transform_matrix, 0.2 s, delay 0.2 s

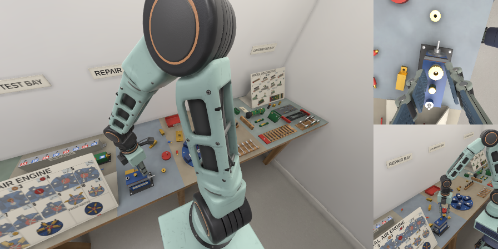R 325 199 140, 0 0 -100, -90 -43 0, 33. Base. Camera -5 104 714, 65 -27 -71, -38 -92 0
matrix: 0.427 -0.904 -0.001 0.325 -0.904 -0.427 0.004 0.199 -0.004 -0.001 -1.000 0.140; gripper: 0.033
base: 0.000 0.000 0.000

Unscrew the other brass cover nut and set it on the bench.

matrix: 0.442 -0.897 -0.002 0.325 -0.897 -0.442 0.006 0.199 -0.006 -0.001 -1.000 0.138; gripper: 0.017
